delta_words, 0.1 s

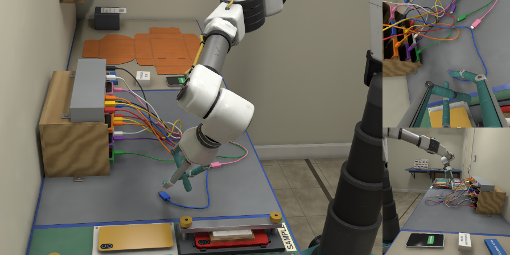R -14 670 926, -37 82 44, 53 58 -62, 46, tips 0 53 154, 16 8 200, -15 9 200. Base. Camera 1596, 3 50 86, 100 -5 0

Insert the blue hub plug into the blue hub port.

R left 1 down 19 tipaway 0 close 1i500500500m499500500 B500500500
